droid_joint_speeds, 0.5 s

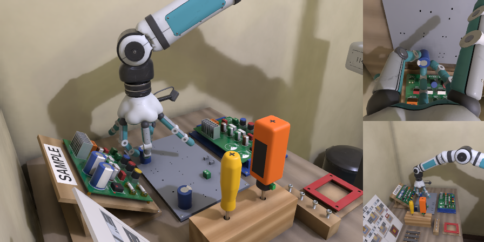R joints 1 67 52 0 61 -62, 776 -6 40, 0 0 -100, 48 88 0, 28, tips 0 -22 147, 112 -36 130, 13 18 147, -13 18 147, -111 -36 131. Torso joints 714. Base. Camera 790 604 420, -16 -88 -45, -98 19 -3

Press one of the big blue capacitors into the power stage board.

[0.00, -0.05, 0.03, 0.00, 0.02, 0.02, 0.94, 0.000, 0.026, -0.014, -0.022, 0.007, 0.019, -0.012, -0.019, -0.012, 0.010, -0.015, -0.011, 0.023, 0.008, 0.019, 0.000, 0.000, 0.000, 0.000]
